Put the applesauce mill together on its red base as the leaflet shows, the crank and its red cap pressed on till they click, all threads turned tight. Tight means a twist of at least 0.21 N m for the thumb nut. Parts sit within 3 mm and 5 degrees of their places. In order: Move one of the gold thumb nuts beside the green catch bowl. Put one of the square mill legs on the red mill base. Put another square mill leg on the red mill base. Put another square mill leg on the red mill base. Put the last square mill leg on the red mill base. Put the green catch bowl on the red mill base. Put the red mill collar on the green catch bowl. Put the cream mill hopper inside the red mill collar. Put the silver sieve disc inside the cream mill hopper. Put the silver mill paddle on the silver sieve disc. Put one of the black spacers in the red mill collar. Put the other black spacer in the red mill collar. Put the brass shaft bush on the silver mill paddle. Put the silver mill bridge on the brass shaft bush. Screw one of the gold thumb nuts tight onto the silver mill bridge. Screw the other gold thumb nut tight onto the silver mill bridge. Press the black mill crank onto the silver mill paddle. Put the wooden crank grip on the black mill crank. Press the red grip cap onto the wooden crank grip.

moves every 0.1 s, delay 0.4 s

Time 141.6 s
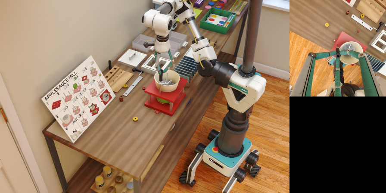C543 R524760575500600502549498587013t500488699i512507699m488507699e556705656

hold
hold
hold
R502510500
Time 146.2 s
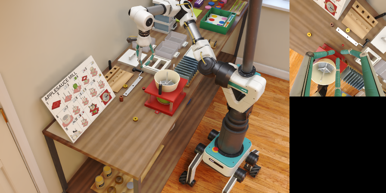C543 R498775611497600501536500593024t500481699i516509699m484510699e561723674

R459528551501471507500
R459528551502469508500
R459527552503467509500
R459526553503465510500
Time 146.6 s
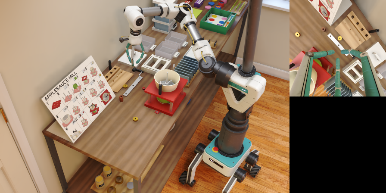C543 R484785627492600499516503599027t500480699i518510699m483510699e562731678

R459526553504463510500
R458525553505463510500e488529503
R458524553505465511500
R461522550505469510500
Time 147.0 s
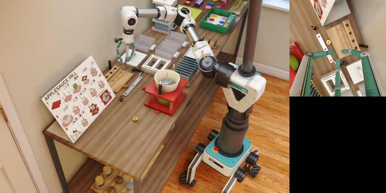C543 R470794643486599496484502599028t500479699i518510699m482511699e562739681

R466519545505474508500
R474517534504481506500
R484516521503489504500
R492512510
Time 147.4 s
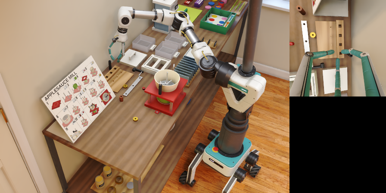C543 R456803660478597492447495585028t500479699i518510699m482511699e560747683

R498507504
hold
hold
hold
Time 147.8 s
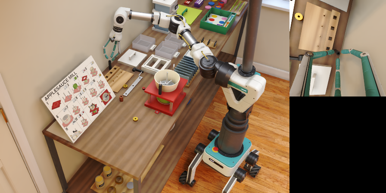C543 R446809672473596490429488569028t500479699i518510699m482511699e555752682

hold
hold
hold
R501505498
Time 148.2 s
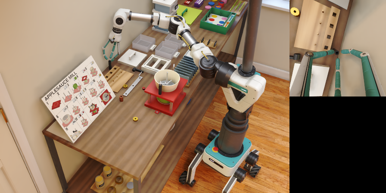C543 R445811673472596490428486568028t500479699i518510699m482511699e555753682

R500511497501499500500
R499515497
R499514498t500503500i498499500m501499500
R501510499t500505500i496498500m503498500
R501505499t500505500i496498500
Rt500505500i496498500m503498500
